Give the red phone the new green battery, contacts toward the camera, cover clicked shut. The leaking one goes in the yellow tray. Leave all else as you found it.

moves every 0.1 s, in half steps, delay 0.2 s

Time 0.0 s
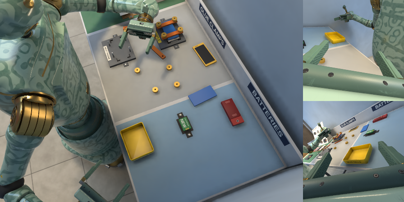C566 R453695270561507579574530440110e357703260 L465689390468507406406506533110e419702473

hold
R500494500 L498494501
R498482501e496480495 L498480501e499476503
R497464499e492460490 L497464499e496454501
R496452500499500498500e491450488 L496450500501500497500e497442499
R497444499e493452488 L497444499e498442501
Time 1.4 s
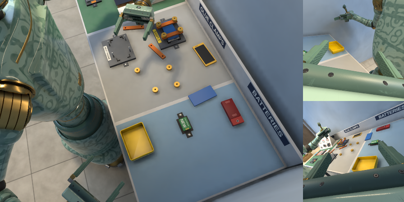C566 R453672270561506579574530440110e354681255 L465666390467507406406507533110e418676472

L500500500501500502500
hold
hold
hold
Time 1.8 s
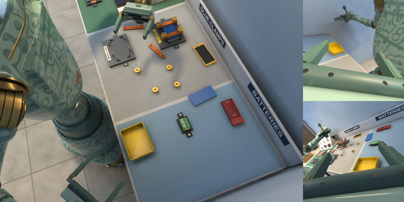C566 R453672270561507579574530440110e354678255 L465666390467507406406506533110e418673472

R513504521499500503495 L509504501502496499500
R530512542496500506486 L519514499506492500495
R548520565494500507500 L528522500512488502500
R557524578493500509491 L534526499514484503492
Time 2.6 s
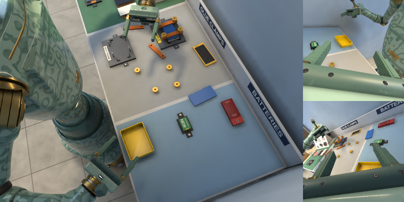C566 R469678292560517578571534439078e365682252 L476674389482518403402501519096e420672471

R564528591492500512500 L547534498519480503500
R564528589492500512491e593514495 L548536500519480503495
R565528588492502512500e596520509 L546536501518478501500
R565526588491502510491e600522523 L546534501518478501496
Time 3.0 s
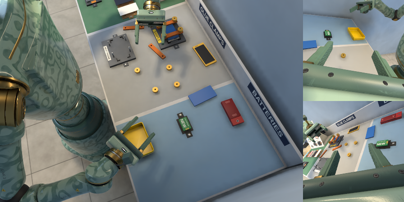C566 R482684308558525577569535437059e378684249 L485680389494529405400497506087e421672470

R564528589491500510500e600524535 L546536501519478503500
R564528589492500512491 L546536501519480503496
R566528590492500512500 L546536503518480501500
R566526590492502512490 L546534503518478501496
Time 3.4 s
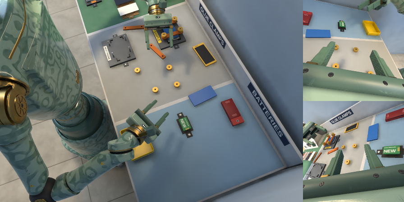C566 R496690327556534576566537435041e399689254 L495688389508541409401495489079e424671468

R564528591492502512500 L546534501518478501500
R564528589492500512491 L546534501517480504496
R564528589492500512500 L545536504519480503500
R566528590491502510491 L545536504519478503495
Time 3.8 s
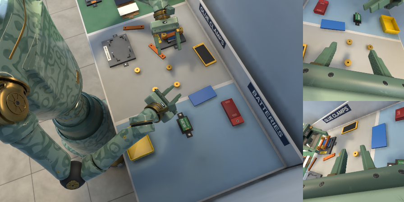C566 R510696346553542573562539432022e419693268 L505696389520553417404495474071e427670465

R564528591491502510500 L545534504518478501500
R564526589492500512494 L544534502518480501497
R563526587494500511500 L540530503516482502500
R559524582493500509495 L536526503514484503500
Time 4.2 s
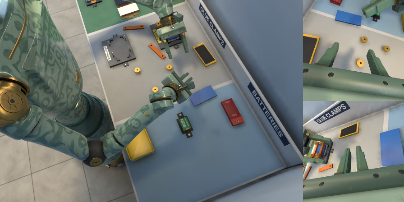C566 R524702365550550571559540430004e435691285 L514704390530563429409497459063e432669461

R546520566492502507500 L525520503512486502500
R533514545496502506500 L516512502508490499500
R516508524 L507506501
R506502509498500501500
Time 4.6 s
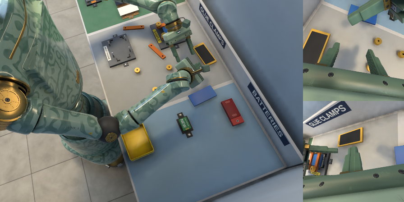C566 R535706381546557568556541428000e447683303 L521709390536570438414500449063e436667455

hold
L499498498
hold
hold
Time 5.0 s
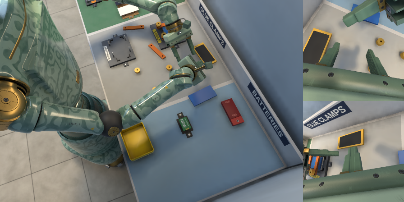C566 R537707383546557568556541428000e450680308 L522710390537570439414501449063e436667455

L497498499
hold
R497498499 L497498499501500502500
hold
L500498500
hold
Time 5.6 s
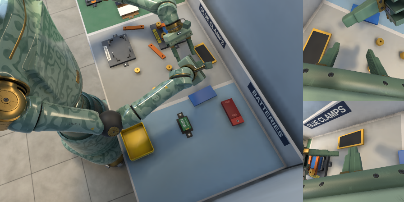C566 R536707383546557568556541428000e450680307 L522709390537571439414500449063e436667455

B501499499
B503497497
B507495494
B510492490
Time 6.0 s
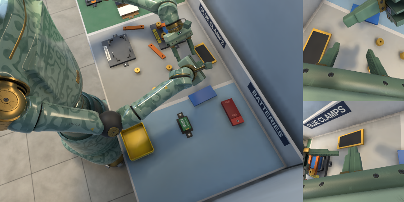C566 R537707382546558568556541428000e450680307 L522709390536571439414500449063e437667454

B514489486
B517486484
B519484482
B520482480
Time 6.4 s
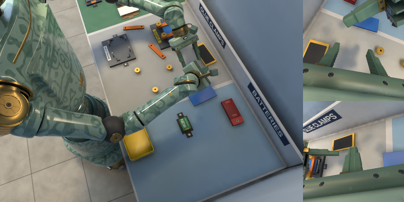C566 R542707374548558566554541426000e452680302 L528709382534571438412500452063e443667450

B522481478
B523480477
R500500500 B524480477
B523480478
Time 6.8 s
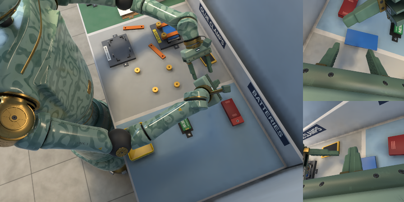C566 R552707356552557563549541423000e458680291 L539709365530571436410500457063e458667439

B522481479
B520483480
B519485482
B516487484
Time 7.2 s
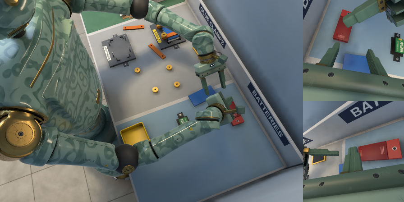C566 R562707337556557560544541420000e464680278 L550709347526571435407500463063e473667426

B513489487
B510491490
B507494494
hold
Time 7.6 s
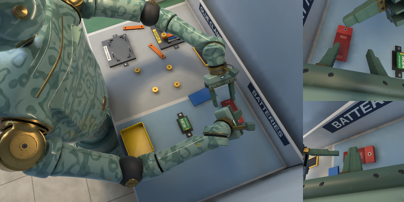C566 R568707324558557557540541418000e468680269 L556710334523571433406500467063e484667416

hold
hold
hold
hold
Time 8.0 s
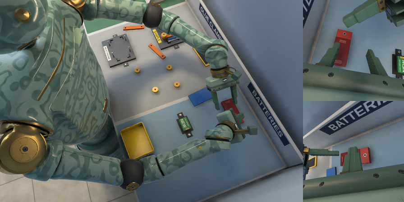C566 R569707322559558557540541418000e468680267 L557709332523571433405500468063e487667413

hold
hold
R504512502
R508530502
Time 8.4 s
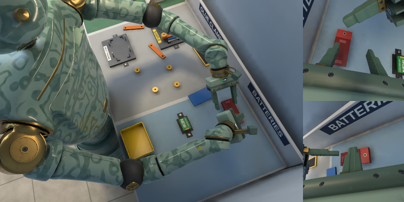C566 R569707322559557557540541418000e468680267 L557709332523571433405500468063e486667413

R512542504
R512548504
R507540503
R500528500 L499500498500500500497
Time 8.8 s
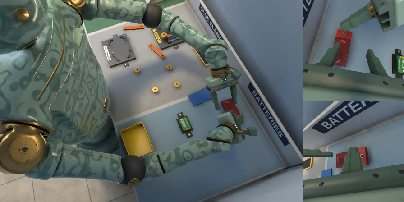C566 R571714323559557557540541418000e469680269 L557709332523571433405500468063e486667413

R489514495 L499508488
R477504491 L499516481500502500500
R468502488 L500512486
R468502488
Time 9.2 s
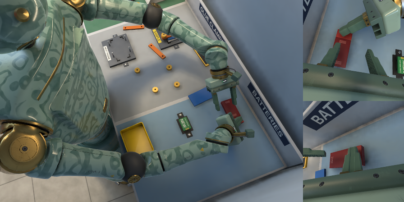C566 R570719322559557557540541418000e468681270 L557711330522571433405500468060e487667411

R470502491 L500498500
R474502493
R484502494
hold
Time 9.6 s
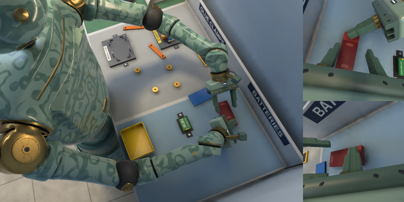C566 R564719320559557557540541418000e464685266 L557712330522571433405500469060e487668410

R497502499
hold
L501502497
R498504501 L505514482500504500500
R499508503501502502500 L510526469500506500497
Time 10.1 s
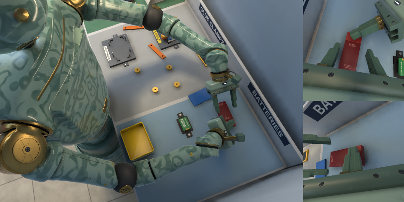C566 R563719320559557557540541418000e462686265 L557712330522571433405500469060e487668410

L514538464500506500500
R500510500 L512542471500504500500
L506530484
L504512495
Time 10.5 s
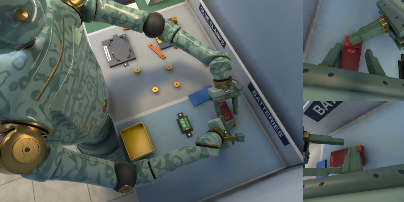C566 R563719320560557557539541418000e462686265 L559718323519571432404500472057e488668401

hold
hold
L500500500500502500460
L500500500500502500460
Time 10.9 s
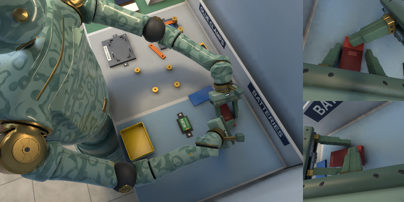C566 R563719320560556557539541418000e462686265 L560721322519571432404500473057e488668396

L500500500500500500460
L500500500500500500490
L500500500500500500490
L500498500496500498490
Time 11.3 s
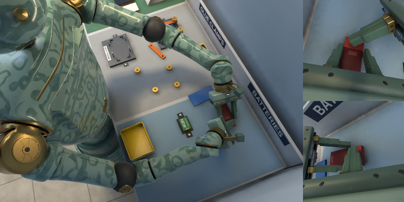C566 R563719320560556557539541418000e462686265 L560721322519571432404500473047e488668396

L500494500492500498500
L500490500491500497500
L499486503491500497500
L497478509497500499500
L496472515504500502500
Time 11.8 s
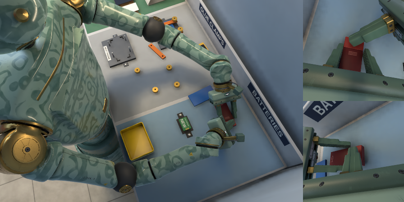C566 R563719320560556557539541418000e462686265 L560720322520568429404500473047e488669397

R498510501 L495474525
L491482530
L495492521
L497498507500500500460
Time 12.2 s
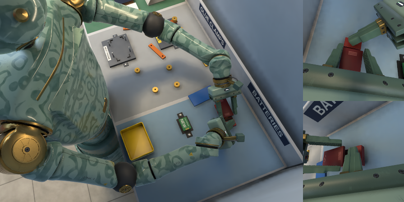C566 R563719320560556557539541418000e462686265 L559715326520568429404500473048e487668406

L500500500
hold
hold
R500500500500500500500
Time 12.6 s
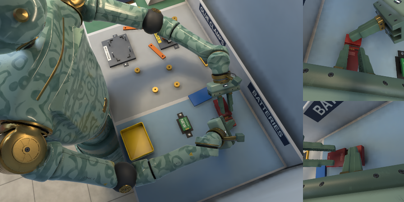C566 R563719320560556557539541418000e462686265 L558714328520568429404500473007e487668407

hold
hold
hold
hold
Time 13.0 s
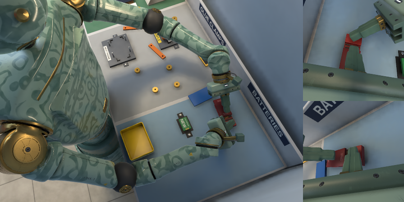C566 R564719320560556557540541418000e462687265 L558714328520568429404500473000e487668407

R500504500 L500500500500500500540
R501506502 L499502503500500500540
R501508502 L496508515497500499540
R501510502 L493516529492500498519
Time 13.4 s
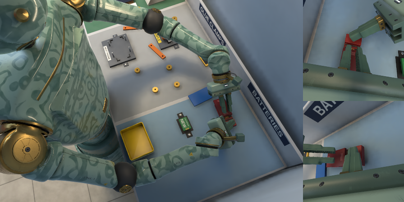C566 R564719320560556557540541418000e462686265 L558714328520568429404500473028e487668407

L492528532492500498500
R498512501 L496534527494500499500
L499524513
L499512506
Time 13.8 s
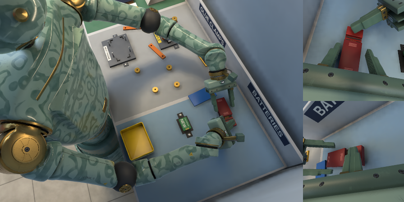C566 R564719320560556557540541418000e462686265 L557718333521565426404500473059e484671411

hold
hold
L502500499500502500460
L502500499500502500460
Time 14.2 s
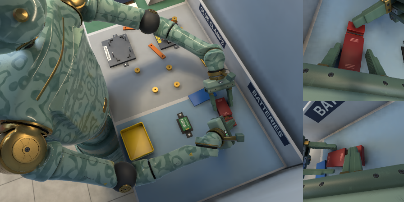C566 R564719320561555557540541418000e462687265 L557720335521564426404500473059e483673411

L500500500500500500460
L500500500500500500490
L500498500501500502490
L500484500504500502490
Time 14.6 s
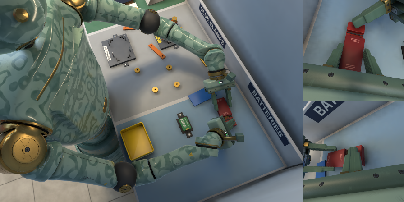C566 R564719320561555557540541418000e462687265 L557720335520564426404500473047e483673411

L500470500508500502500
L502470499511500502500
L502480499512500504500
L502490499
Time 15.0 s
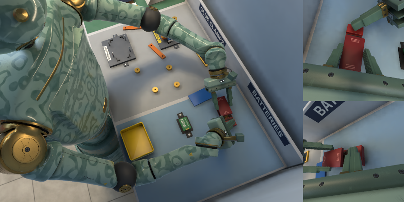C566 R564719320561555557540541418000e462687265 L556716334520568429404500473047e485670412

L502496499503500501500
hold
hold
hold
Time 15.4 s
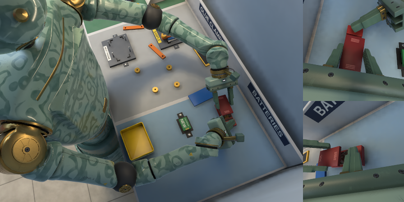C566 R564719320561555557540541418000e462687265 L557715334519571432404500473047e486668412

hold
L501502502
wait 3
L486500490
L471500478500498500500
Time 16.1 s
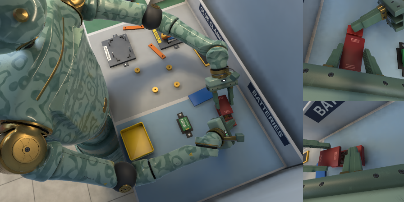C566 R564719320561555557540541418000e462687265 L557715334519571432404500473047e486668412

L452502465
L439504456
L435514454
L444526460498498501500
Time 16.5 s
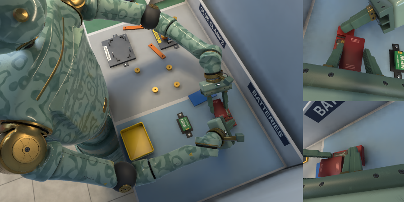C566 R564719320561555557540541418000e462687265 L549715329520571432404500472047e485670414

L464538476
L486538490500500500500
L499526498
L501512502500500500512
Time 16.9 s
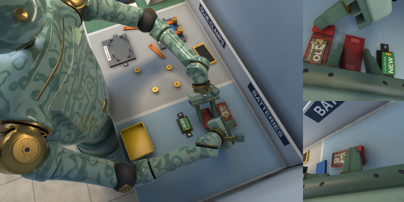C566 R564719320561555557540541418000e462687265 L539721322520570432404500471047e481675414

L501504502
hold
hold
L503498501
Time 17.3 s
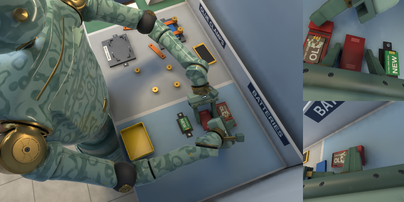C566 R564719320561555557540541418000e462687265 L539723322520570432404500472059e480676413

L503482501
L507466503500500500494
L528458510
L554462519500502500494
L570474525
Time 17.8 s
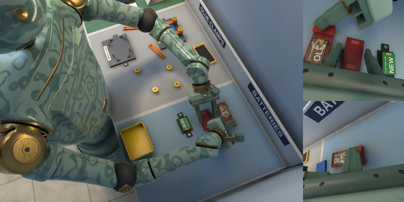C566 R564719320561555557540541418000e462687265 L540719323520570432404500472053e481675414

L573488526500502500497
L559496520
L542498515
L523498509
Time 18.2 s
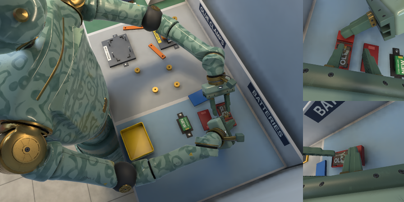C566 R564719320561555557540541418000e462687265 L554714328519570432404500473044e486669410

hold
hold
hold
L502514496
L502528492
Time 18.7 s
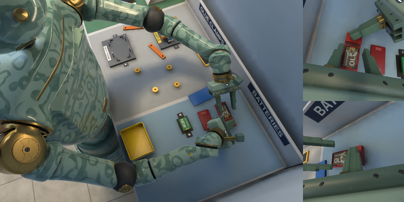C566 R564719320561555557540541418000e462687265 L558714329519570432404500473044e488666407

L502534492
L503532493
L502522496
L502510499
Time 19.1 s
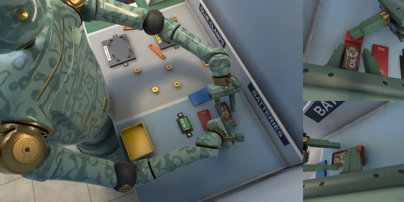C566 R564719320561555557540541418000e462687265 L558718328519570432404500473044e488668404

hold
hold
L500500500501500502485
hold
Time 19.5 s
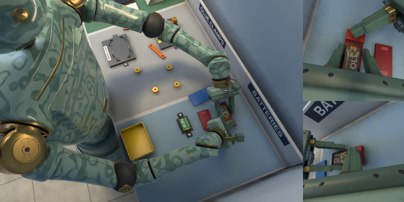C566 R564719320561555557540541418000e462687265 L559721327519570432404500473044e487669402

hold
hold
L500500500499500498494
L500498500494500499500
L501494502491500497500
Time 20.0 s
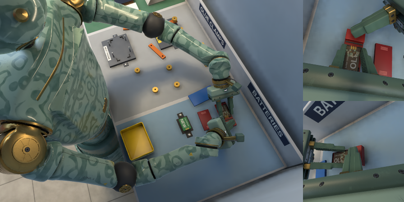C566 R564719320561555557540541418000e462687265 L559721327519571432404500473033e488668402

L501484502496500498500
L499474503503500501500
L500472507
L496476512
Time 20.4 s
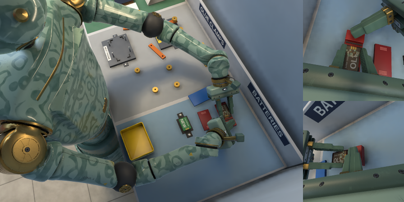C566 R564719320561555557540541418000e462687265 L559720327520568429404500473033e487669404

L497486509501500502500
hold
L502500499
hold
